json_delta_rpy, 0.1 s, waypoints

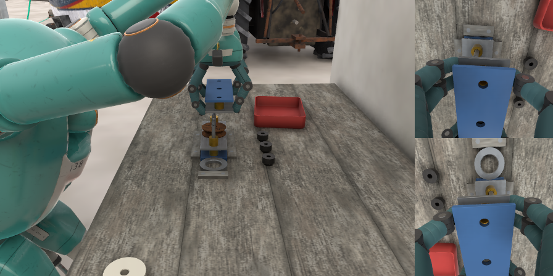R 464 -48 120, 0 1 -100, -100 -2 0, 52, tips 0 -34 145, 12 35 147, -12 35 146. L 462 67 120, -1 -1 -100, 100 2 -1, 52, tips 0 35 145, 12 -35 147, -12 -35 146. Base. Camera 476 -784 385, -5 91 -42, 100 4 -2

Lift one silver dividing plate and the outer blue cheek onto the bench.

{"right": {"position": {"x": 59.4, "y": -13.7, "z": 2.8}, "rotation": {"roll": 0.0, "pitch": 0.4, "yaw": 0.3}, "grip": 0.30, "thumb": {"thumb_x": 0.0, "thumb_y": 19.4, "thumb_z": -4.9}, "index": {"index_x": 0.0, "index_y": -16.5, "index_z": -3.1}, "middle": {"middle_x": 0.0, "middle_y": -15.8, "middle_z": -3.0}}, "left": {"position": {"x": 60.1, "y": -14.2, "z": 2.4}, "rotation": {"roll": 0.1, "pitch": 0.1, "yaw": 0.0}, "grip": 0.30, "thumb": {"thumb_x": 0.0, "thumb_y": -19.9, "thumb_z": -4.9}, "index": {"index_x": 0.0, "index_y": 16.7, "index_z": -3.1}, "middle": {"middle_x": 0.0, "middle_y": 16.7, "middle_z": -3.1}}, "base": {"forward": -0.5, "left": -0.2, "turn_left": 0.0}}
